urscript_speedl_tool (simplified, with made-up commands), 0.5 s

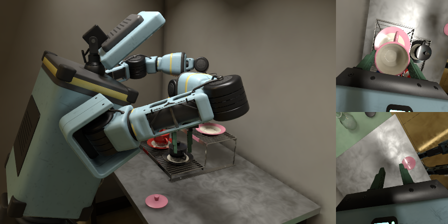R 64 445 913, 6 94 -34, -99 1 -16, 40. L 198 420 1294, 17 94 -30, -89 1 -46, 82. Base. Camera 666, 1 32 95, 100 -3 0

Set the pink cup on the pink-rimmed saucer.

right: speedl(in_tool([0.000, 0.000, 0.000, 0.00, 0.00, 0.00]), a=5)
right: rq_move(163)
left: speedl(in_tool([0.012, 0.000, 0.018, -0.01, 0.00, -0.01]), a=5)
left: rq_move(89)
set_base([0.000, 0.000, 0.000])
